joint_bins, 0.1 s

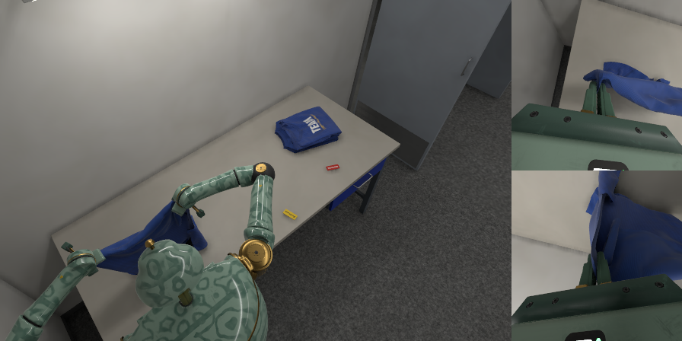R joints 103 51 -103 120 88 -87 -107, 493 -218 1154, 51 -2 -86, -39 89 -25, 4. L joints 84 46 -80 118 89 -102 101, 498 182 1153, 51 -1 -86, -2 -100 0, 4. Torso joints 457. Base. Camera -331 39 2342, 49 -40 -77, -66 -76 -3

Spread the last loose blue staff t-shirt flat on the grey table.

125 130 126 133 130 128 133 5 124 131 125 134 129 128 132 0 128 128 128 128
